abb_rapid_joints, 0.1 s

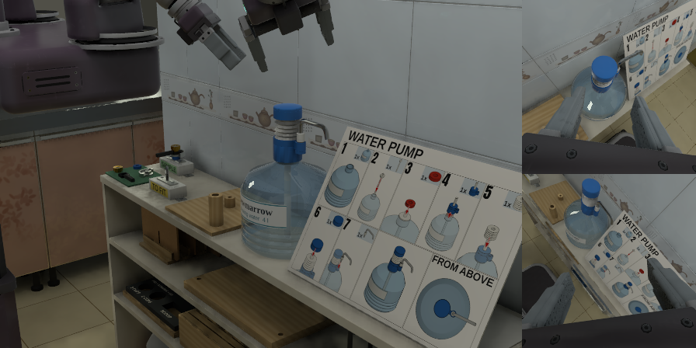R joints 58 -4 32 134 69 47 -6, 299 -281 453, 56 39 -73, 80 -48 36, 94. L joints -11 -18 74 101 124 27 29, 407 37 390, 50 -48 -73, -69 -73 1, 60. Torso joints 931. Base. Camera -337 -1069 583, 56 77 -31, 81 -59 -1
T_ROB_R: MoveAbsJ [57.5,-4.5,31.6,134.3,69.4,46.7,-5.6], vmax, fine, tool0;
T_ROB_R: g_MoveTo 94.0;
T_ROB_L: MoveAbsJ [-10.8,-17.8,74.1,100.8,123.5,26.8,28.8], vmax, fine, tool0;
T_ROB_L: g_MoveTo 59.8;
Set_torso [930.8];
Set_base [0.0,0.0,0.0];

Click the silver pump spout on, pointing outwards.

Stop;
